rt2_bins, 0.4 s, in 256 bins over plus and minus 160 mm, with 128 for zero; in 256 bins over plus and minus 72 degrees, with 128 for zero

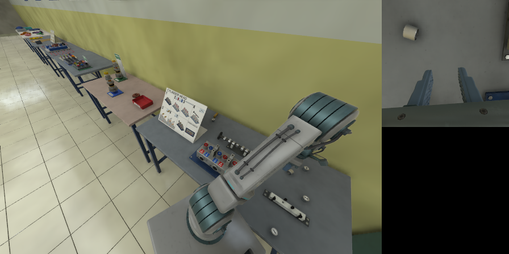R 43 -535 117, -1 0 -100, -35 94 0, 37. Base. Head -29 45. Camera -5 110 779, 62 -35 -70, -49 -87 0

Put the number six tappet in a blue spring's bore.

0 123 110 117 131 122 155 144 128 128 128 128 128
